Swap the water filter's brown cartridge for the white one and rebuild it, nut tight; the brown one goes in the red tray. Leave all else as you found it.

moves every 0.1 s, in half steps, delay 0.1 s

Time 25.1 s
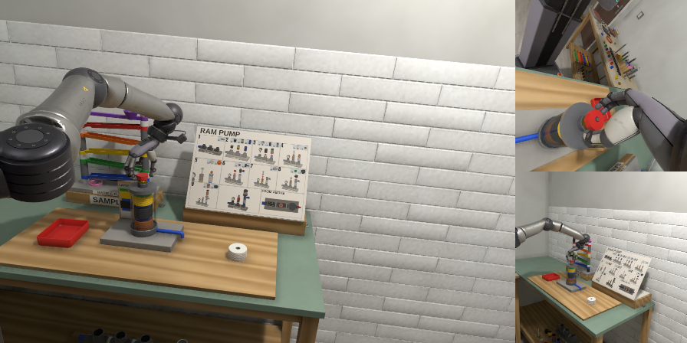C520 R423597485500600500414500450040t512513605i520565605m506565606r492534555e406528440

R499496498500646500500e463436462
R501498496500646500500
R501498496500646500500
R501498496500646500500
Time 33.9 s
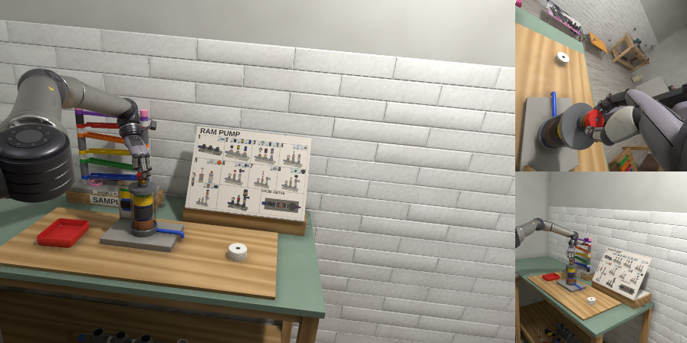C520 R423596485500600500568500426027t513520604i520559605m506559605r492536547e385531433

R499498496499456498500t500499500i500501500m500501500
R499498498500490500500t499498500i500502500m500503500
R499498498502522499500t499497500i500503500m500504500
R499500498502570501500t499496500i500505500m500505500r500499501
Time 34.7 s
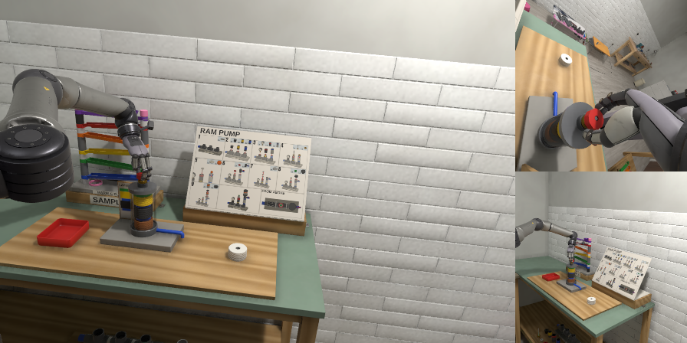C520 R422596485500600500554500416039t513514605i520565605m506565605r492534550e388533435

R498496494500646500500r500500503
R499496496501646502500e573482512
R499496496501648502500
R499498498501648502500r500500501e537444490
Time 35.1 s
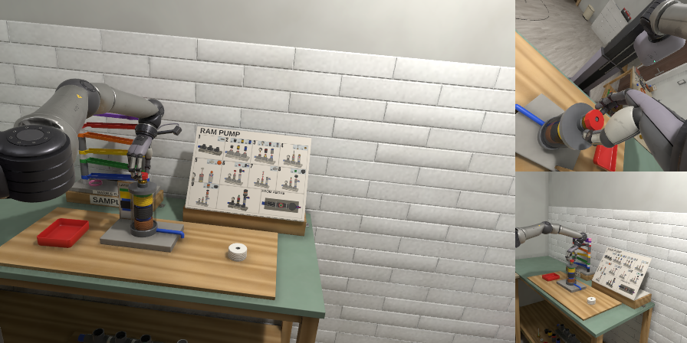C520 R423596485501600500469500405039t513513605i520565605m506565605r492534555e403535441

R497498497500648500500
R497496497500646500500
R497496497500646500500
R499496498500646500500
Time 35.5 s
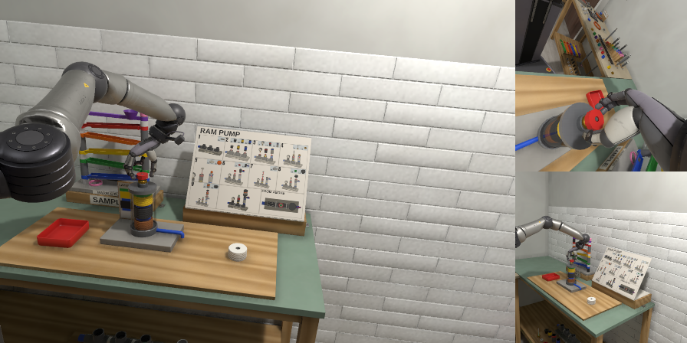C520 R422596485500600500406500466039t513513605i520565605m506565605r492534555e407525439

R499498498500646500500
R499498496500646500500
R499498496500646500500
R499498496499646498500
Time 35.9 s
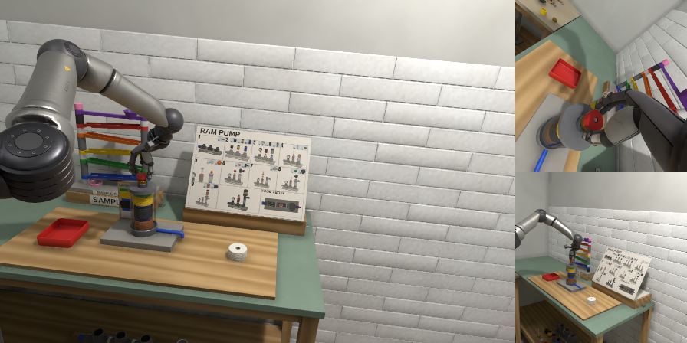C520 R422596486500600500415500552039t513513605i520565605m506565605r492534556e398515432

R501498498499644498500t500505500i500495500m500495500e438458436
R501498498502642499500e480436433
R501498496502626499500t500505500i500495500m500495500e514430445
R501496496502584499500t500501500i500499500m500499500
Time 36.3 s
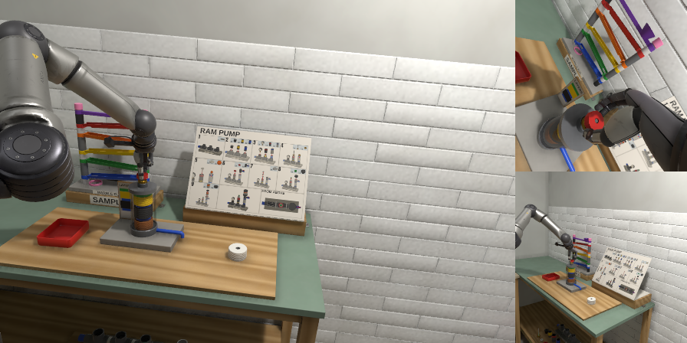C520 R422596486500600500487500599033t513516605i520562605m506561605r492534556e387507421

Rt501505499i499498499m499498499r500500499
Rt501511498i499495499m499495498r500500498
R498498499499500498500t501514497i499494499m499493498r500500497
R499498498t501512497m500495498
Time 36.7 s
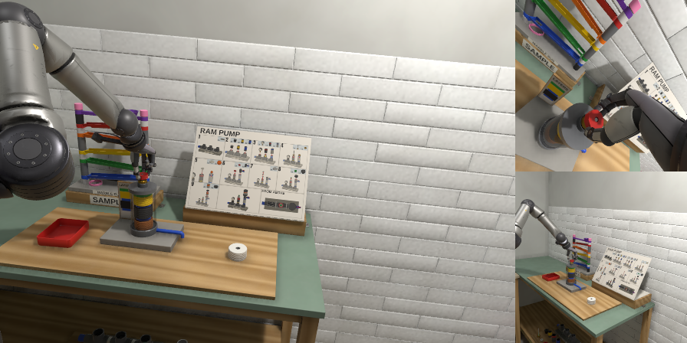C520 R422596485500600500524500597029t512519604i520560605m505560605r492534555e389502417

Rt501514497i500493499m500493498r500500498
R499498498500484500500m500492498r500500498
R498498499500440500500r500500498
R498498499498394501500t501515496i499493498r500500498
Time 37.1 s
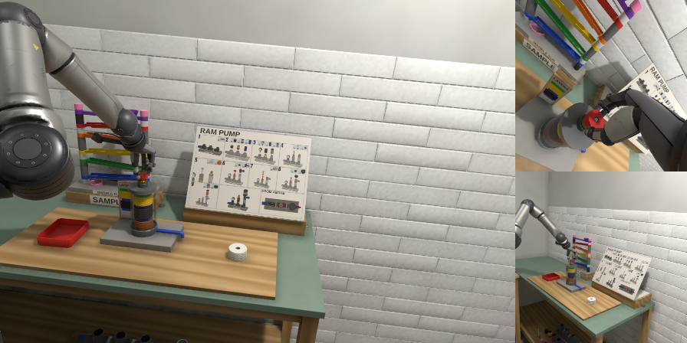C520 R422596485500600500521500598027t513519604i520559605m505559605r492534552e389502417

R498498499500364500500r500500498
R499498498500356500500r500500498
R499498498501354502500r500501498
R498498499500354500500
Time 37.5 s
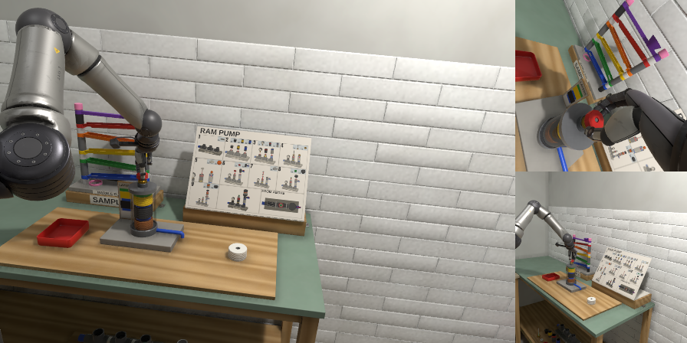C520 R422596485501600500452500588027t513519604i520558605m505558605r492534549e400503424

R498498499500354500500
R498498499500354500500
R498498499498354501500t499516496r500501499
R498498499498354501500
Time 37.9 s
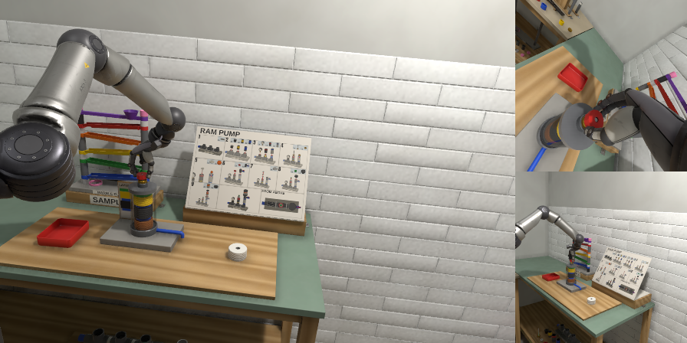C520 R422596485501600500401500517027t513519604i520558605m505558605r492535548e412512433

R498498499500354500500
R498498499500354500500
R498498499500354500500e480560520
R498498499500354500500
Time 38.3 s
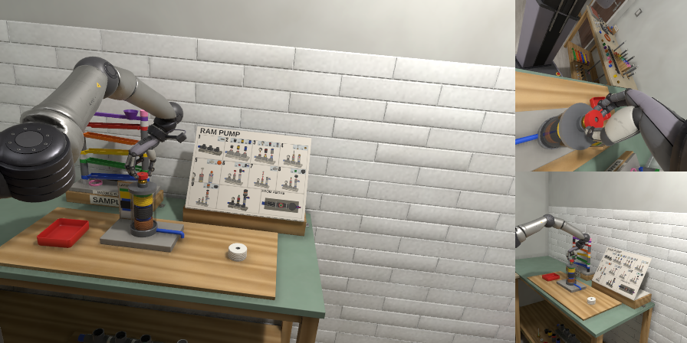C520 R423596485500600500425500434027t513519604i520558605m505558605r492536547e413525439

R498498499500354500500e428532500
R497500497500354500500e391524487
R497500497499354498500e366518469
R497498497498354501500e365504451
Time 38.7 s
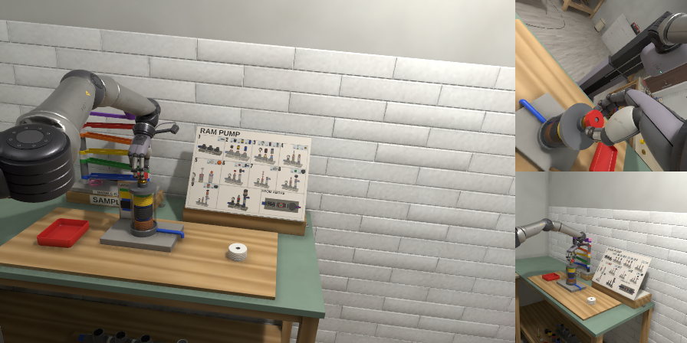C520 R423596485500600500505500400026t512519604i520558605m505559605r492536547e402531440

R497498497500352500500
R497498497500366500500t499510498i499496499m500495499
R499496496499406498500t500502500i500499500m500499500
R499498496499452498500t500499500i500501500m500501500
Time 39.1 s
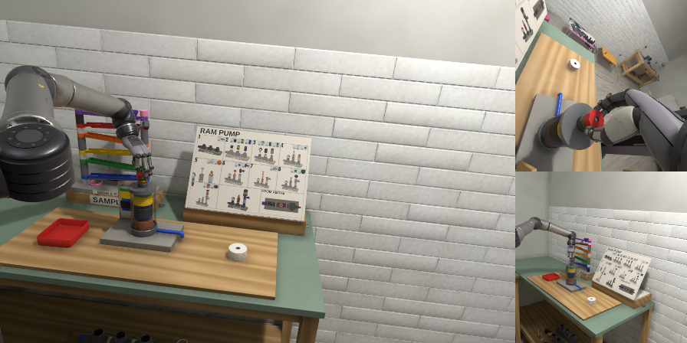C520 R422596485500600500580500440027t513519604i520559605m505559605r492536547e381529430

R499498498500488500500t499498500i500502500m500502500
R499498498502518501500t499497500i500503500m500504500
R499498498502566501500t499496500i500504500m500504500
R499500498502610499500m500504500
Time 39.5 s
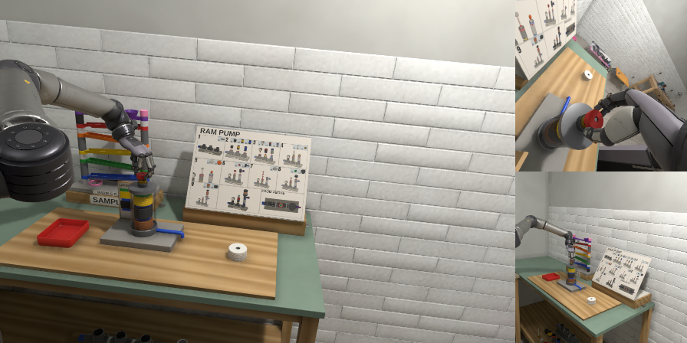C520 R422596485500600499589500455032t513517605i520561605m505561606r492536547e377528427

R499500498500636500500r500499504
R501500498500644500500i500501500
R501498498500646500500r500499505
R501496496500648500500r500499505
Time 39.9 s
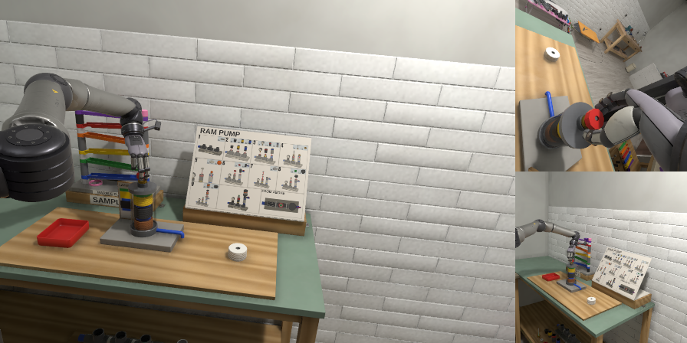C520 R422596486500600500537500407038t513514605i520564605m505565606r492535550e391534437

R499496496501648502500
R499496496501648502500e560458501
R499498496501648502500i500501500r500500501
R497498497501646502500
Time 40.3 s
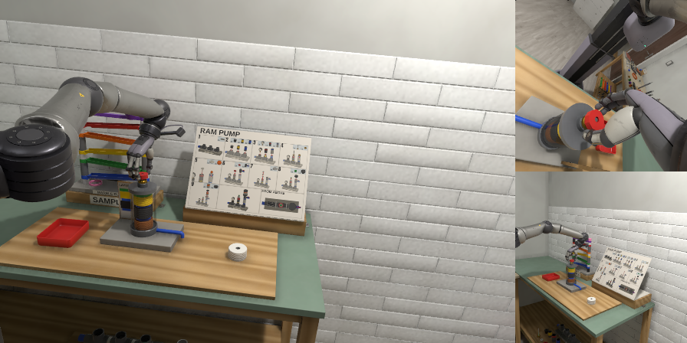C520 R423596485501600500450501413039t513514605i520564605m505565606r492534555e405534441

R497498497500646500500
R498496499500646500500
R498496499500646500500e468434463
R499496498500646500500
